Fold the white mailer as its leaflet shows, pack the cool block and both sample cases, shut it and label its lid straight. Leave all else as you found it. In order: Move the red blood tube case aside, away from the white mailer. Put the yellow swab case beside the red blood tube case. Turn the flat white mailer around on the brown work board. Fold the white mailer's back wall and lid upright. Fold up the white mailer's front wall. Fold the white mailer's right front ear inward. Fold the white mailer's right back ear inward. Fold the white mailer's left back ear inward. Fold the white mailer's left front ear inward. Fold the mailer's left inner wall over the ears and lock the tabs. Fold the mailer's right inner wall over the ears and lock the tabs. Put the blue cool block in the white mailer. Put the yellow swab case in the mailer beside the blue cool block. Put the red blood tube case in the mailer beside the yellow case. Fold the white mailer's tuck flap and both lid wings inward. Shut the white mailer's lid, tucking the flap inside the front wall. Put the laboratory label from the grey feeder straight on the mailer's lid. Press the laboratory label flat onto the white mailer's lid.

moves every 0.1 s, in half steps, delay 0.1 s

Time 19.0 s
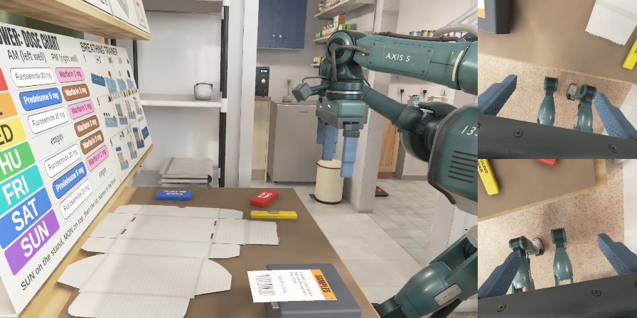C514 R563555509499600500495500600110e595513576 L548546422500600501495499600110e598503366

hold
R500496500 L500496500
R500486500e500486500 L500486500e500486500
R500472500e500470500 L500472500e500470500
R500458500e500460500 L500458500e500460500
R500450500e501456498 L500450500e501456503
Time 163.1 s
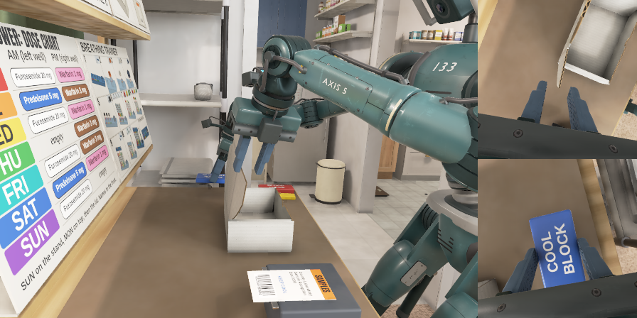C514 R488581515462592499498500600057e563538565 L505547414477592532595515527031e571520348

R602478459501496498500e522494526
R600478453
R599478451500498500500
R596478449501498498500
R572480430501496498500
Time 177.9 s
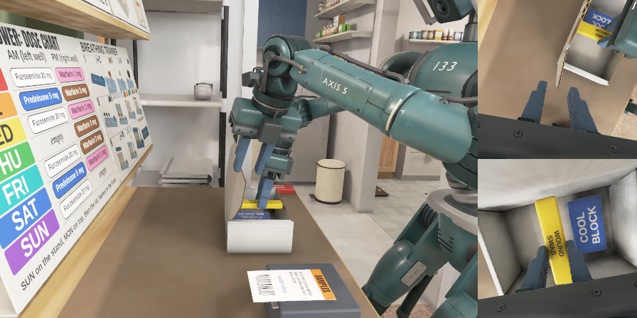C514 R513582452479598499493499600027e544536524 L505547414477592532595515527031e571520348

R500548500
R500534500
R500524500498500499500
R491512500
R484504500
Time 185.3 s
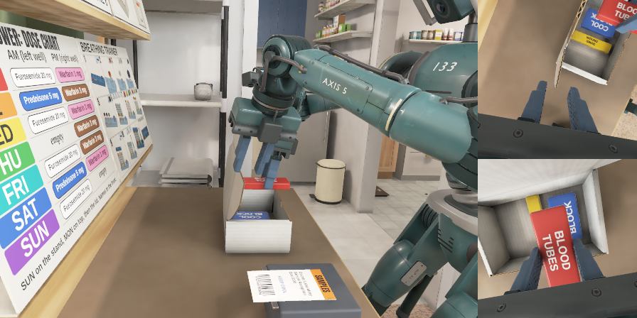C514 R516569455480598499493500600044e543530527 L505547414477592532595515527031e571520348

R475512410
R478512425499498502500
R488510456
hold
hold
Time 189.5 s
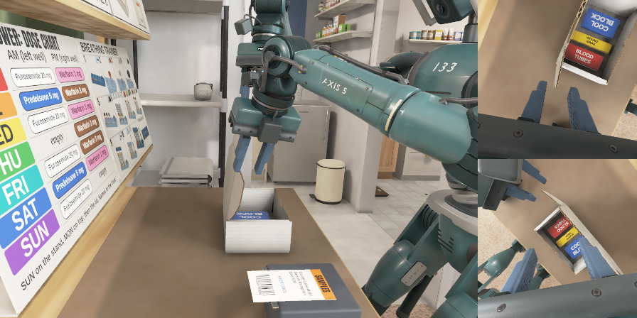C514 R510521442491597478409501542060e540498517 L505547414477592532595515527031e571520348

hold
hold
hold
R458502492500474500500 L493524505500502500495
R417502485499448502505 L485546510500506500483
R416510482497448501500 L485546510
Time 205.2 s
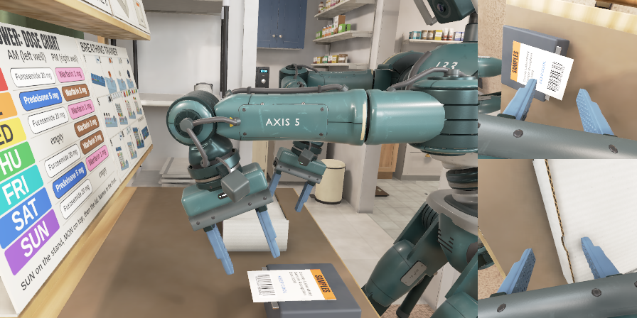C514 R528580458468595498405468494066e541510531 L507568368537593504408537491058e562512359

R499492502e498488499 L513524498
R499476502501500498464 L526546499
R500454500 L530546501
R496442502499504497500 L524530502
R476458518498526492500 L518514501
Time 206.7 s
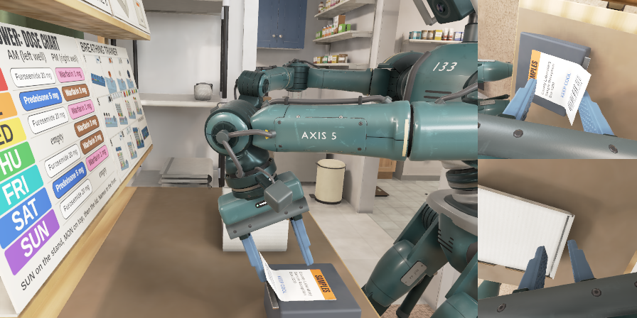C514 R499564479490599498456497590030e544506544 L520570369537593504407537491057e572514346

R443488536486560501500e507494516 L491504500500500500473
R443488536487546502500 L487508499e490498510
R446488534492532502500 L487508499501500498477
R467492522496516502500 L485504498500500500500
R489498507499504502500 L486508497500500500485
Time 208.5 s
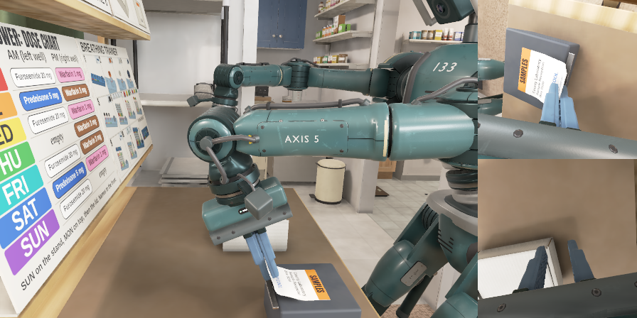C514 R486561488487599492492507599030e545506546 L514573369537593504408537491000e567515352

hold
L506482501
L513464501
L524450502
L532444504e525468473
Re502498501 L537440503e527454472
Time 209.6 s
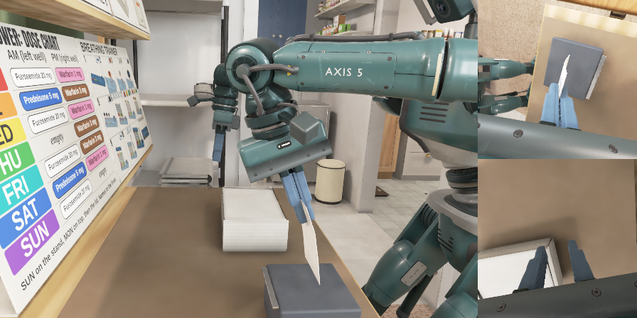C514 R486561488487599492492507599030e545505546 L526549371537593502407538495000e575496345

L495500557497562485500e453460558
L495502557496564486500e455462562
L494500554495564488500e462472559
L493500556495562488500e462476563
L491502557493562489500e466474568
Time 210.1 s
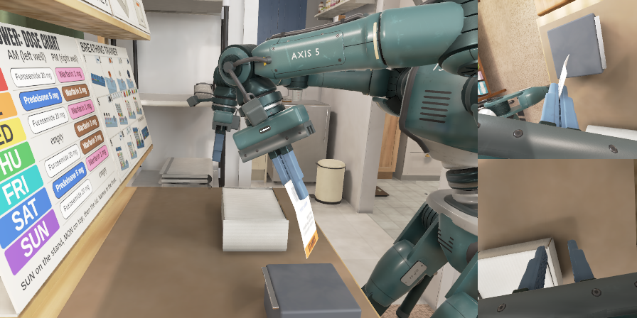C514 R486561488487599492492507599030e545505546 L525548386542587475425549544000e563487361

L491502557492564491500e470480566
L489500556491564492500e473490560
L489500556489564491500e475494560
L488502558488562493500e480492560
L484502560489564496500e486480566
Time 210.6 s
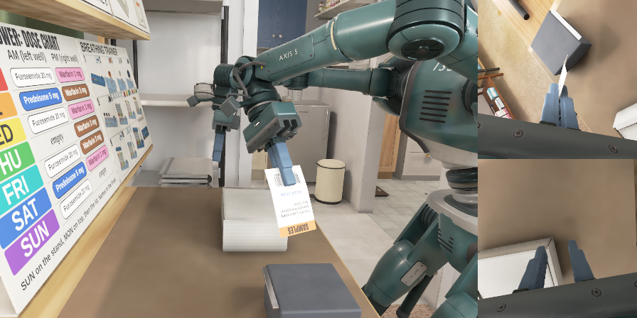C514 R486561488487599492492507599030e545505546 L522549401525580445467560573000e556483379

L483502559488564498500e494470568
L485504558487562499500e494478563
L484506560486562501500e494488554
L483508562487564502500e497490549
L482508564489564503500
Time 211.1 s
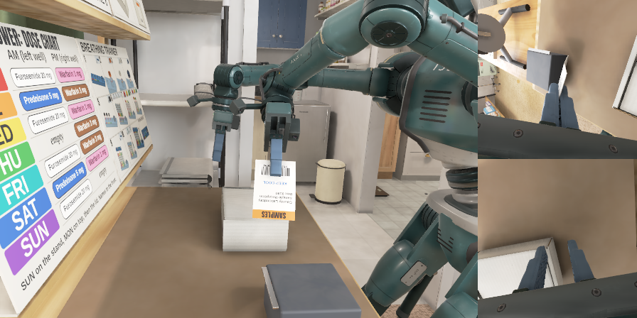C514 R486561488487599492492507599030e545505546 L518550418487572431513570570000e555478395

L483508566488562505500
L484510569489562507500
L484510569489564507500
L483508571491564508500
L485508572492564509500
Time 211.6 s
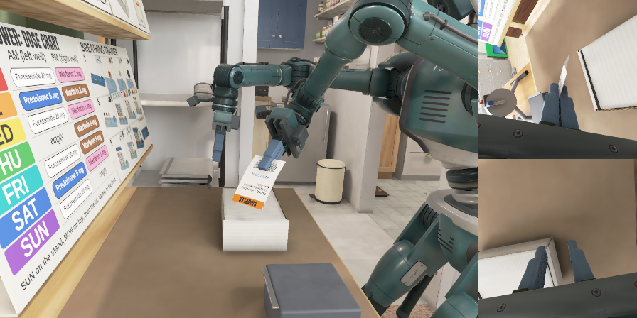C514 R486561488487599492492507599030e545505546 L513553436444562445545578544000e555477405

L486510573493564512500
L488510574495564513500
L489508576496564511500
L492508571498560512500
L496504544501536507500
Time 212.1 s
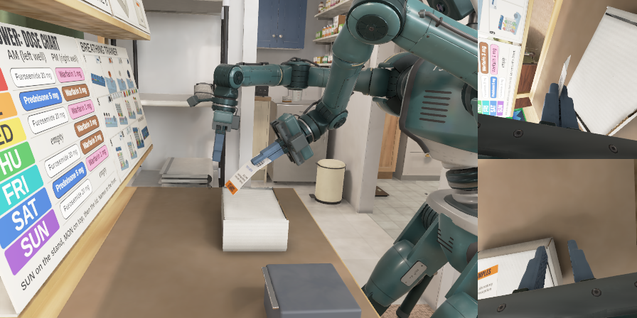C514 R486561488487599492492507599030e545505546 L510555457416552485551585509000e555477408

L498502515499512502500
L499500502500502500500
hold
R505500496 L501504498
R523504476 L502522497
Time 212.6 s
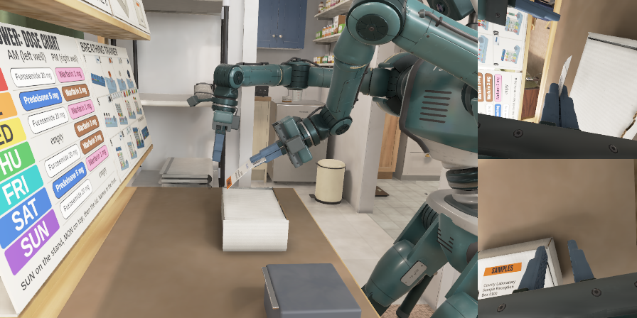C514 R486561488487599492493507599030e545505546 L509556460414550495550586503000e555477408

R542506455 L505540496
R535508439 L508542498e485540503
R517510434 L510538499e484544496
R509514432 L510528499e489532496
R508518433 L512520500
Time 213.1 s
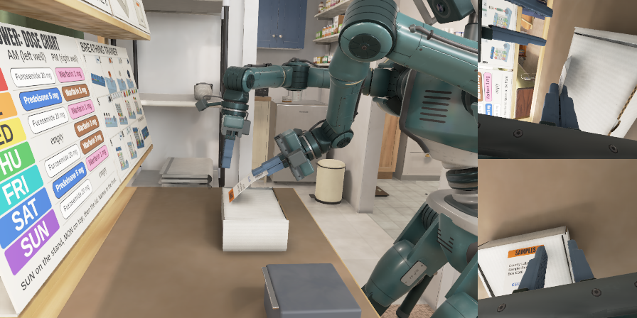C514 R492563474487599492492507599030e542506538 L511565460414550495550586503000e552486408

R508522438 L511520501
R507526447 L509524500
R506530462 L507526499
R504534477 L509522500e494526499
R501536489 L506512501
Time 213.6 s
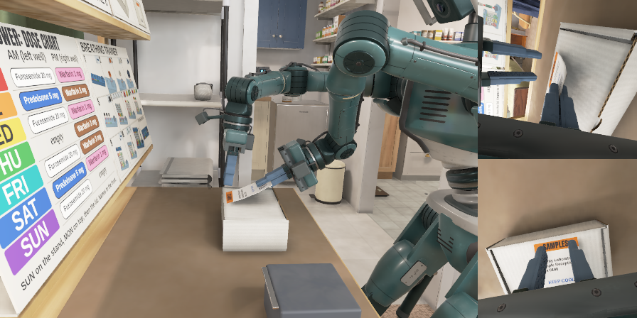C514 R494570460487599492493507599030e540510527 L514571460414550494550587503000e550492410

R500532496 L502504501
R500526500
R499522502 L500500500500500500512
R499512502
hold
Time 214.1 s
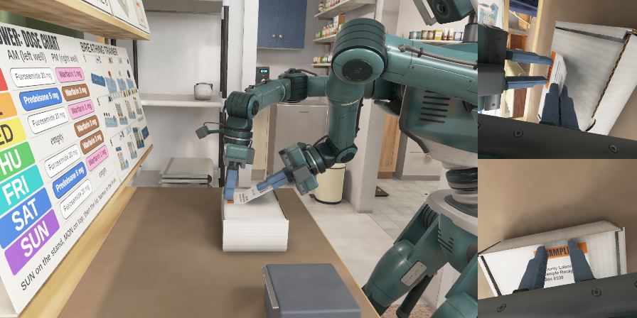C514 R495576459487599492493507599030e540513527 L514572460414550494550587503008e550493410

R499510502
hold
hold
L503500502
L520494505
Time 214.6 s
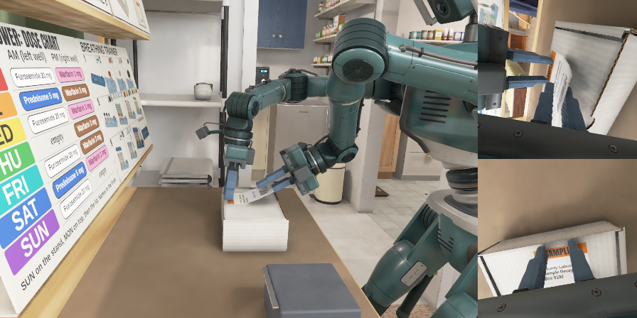C514 R495576459487599492493507599030e540513526 L515572460414550494550587503012e550493410

L542488508
L556492507
L562502505
L548526504
L529548502e494558515
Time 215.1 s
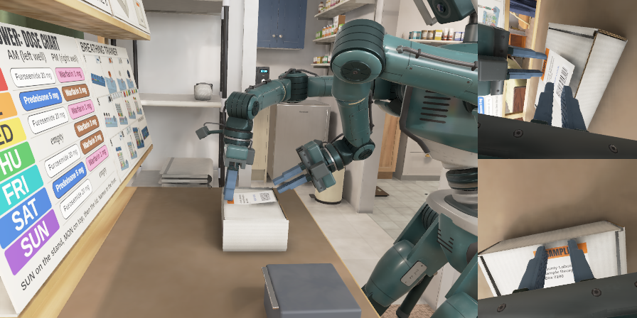C514 R495576459487599492492507599030e540513526 L528571462414550495550587503012e550495414

L504558500e490568494
R502510501 L488556498e493570484
R514510503 L487536499e495546485
R532512504 L491516500
R550514505 L491508500
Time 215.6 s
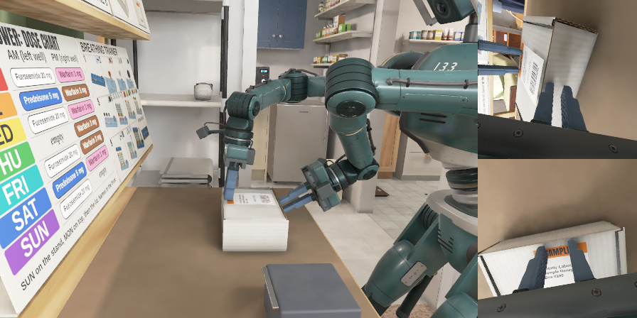C514 R496576459486599492492507599030e540513528 L529583462413550494550587503012e549509412

R557514505
R557514505
R560514504e504500521
R562514505e504496518
R561514507
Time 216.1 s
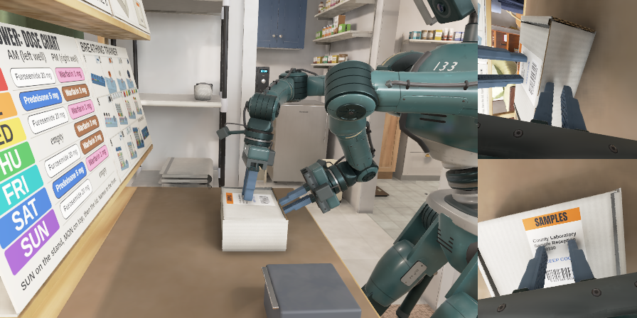C514 R509577460484598492492507599030e541512534 L528584462413550494550587503012e549509412

R559514506
R553510505
R537494503500502496500
R522480501
R506478501
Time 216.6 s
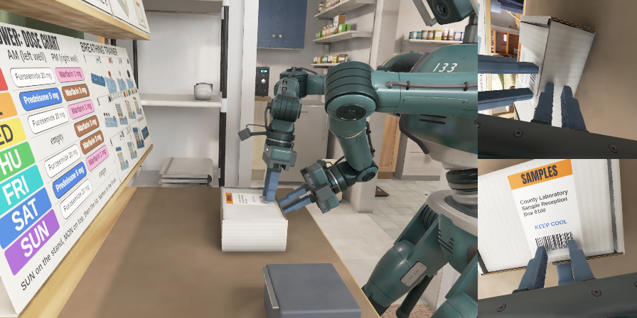C514 R520576461486599492492507599030e542511537 L528584462414550494550587503012e549509412

hold
R500498500
hold
R500496500 L502498501
R500480500 L513484501
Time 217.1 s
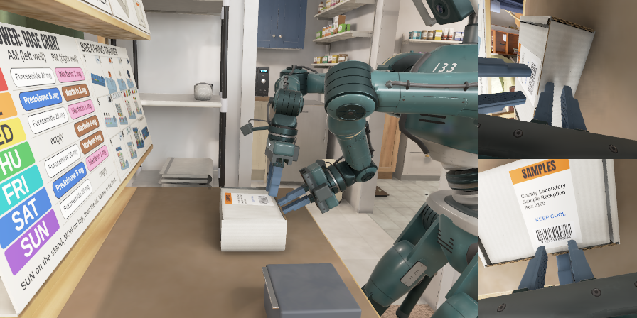C514 R521574461486599492493507599030e542510538 L528584462414550494550587503012e549509412

R499460506500498500500 L524468495501498498500
R496452535504492505500 L514460464509486489500
R495454566507486508530 L497456429515472478540e498460411
R494456579507484508500 L489454413519466474540e506456393
R493456581507484511500 L488454415523466476540e516460387
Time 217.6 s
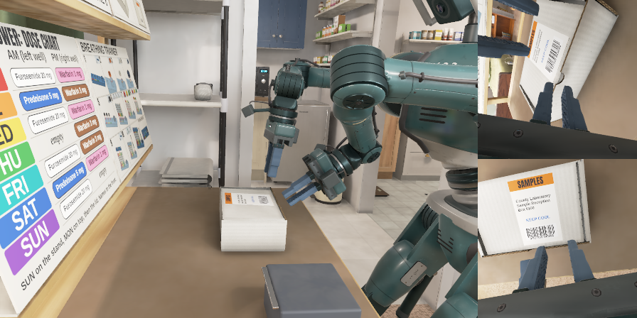C514 R520562473482598494484503599039e546504548 L530573449423562486559578521023e549501396

R493454581507484511500 L487454414526466478537
R492454578506484510500 L488452415525466480500
R494456579506486510500 L488452415526466483500
R494460575505488507500 L489452418529466486500
R495474545 L489452418529466489500
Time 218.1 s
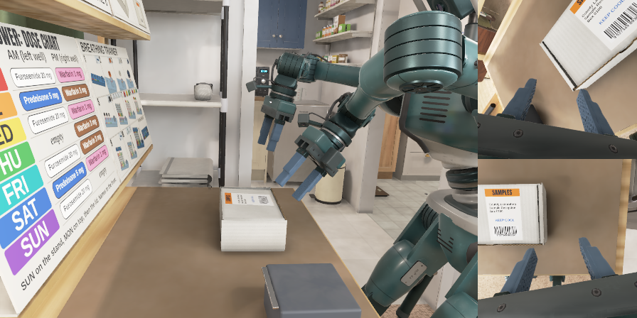C514 R518549495472596496470495595060e558499567 L527560426441579482559557558060e560494364

R498490515502498501500 L487452417530468492500e573486408
R500500500 L485452418525474493500
L485452425518480496500
L492470454510488499500
hold
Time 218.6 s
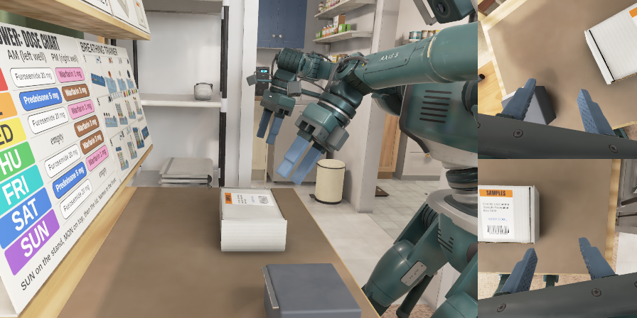C514 R518548497472596497469494595060e559499568 L523548407449585488546539579060e578492343

L498500499
hold
hold
hold
hold
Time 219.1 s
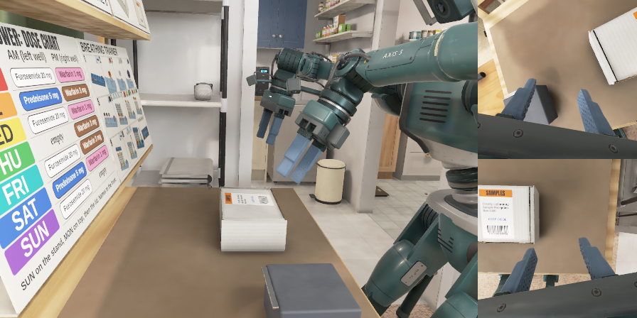C514 R518548497472596497469494595060e559499568 L523547406449585487546540579060e578492343

hold
hold
hold
hold
hold
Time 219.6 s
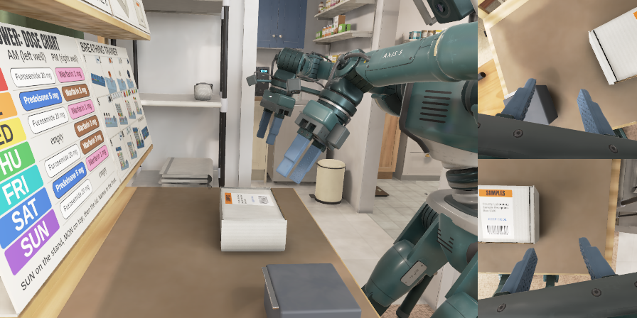C514 R518548497472596497469494595060e559499568 L523548406449585487546540579060e578492343

done
